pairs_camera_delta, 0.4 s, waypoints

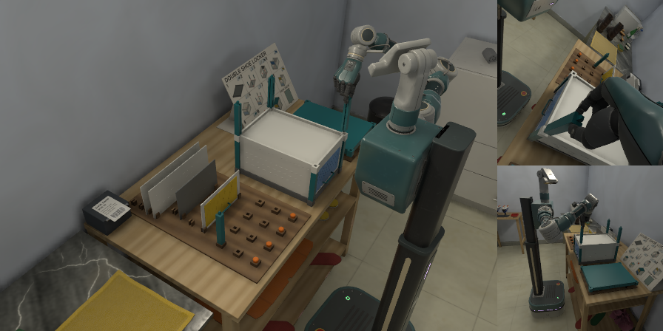R 356 -240 1668, 3 78 63, -58 52 -63, 7, tips 16 31 124, 16 60 125, 7 45 62, -10 43 56, -22 42 50. Base. Camera 2010, 0 -77 -64

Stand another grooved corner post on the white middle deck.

position x=+0 y=+9 z=+6 rotation rx=+0.2 ry=-0.2 rz=-0.1 grip=-7 thumb thumb_x=+0 thumb_y=+12 thumb_z=-4 index index_x=+2 index_y=-13 index_z=-5 middle middle_x=+0 middle_y=+0 middle_z=+0 ring ring_x=+0 ring_y=+0 ring_z=+0 little little_x=+0 little_y=+0 little_z=+0 | base forward=+0 left=+0 turn_left=+0.0
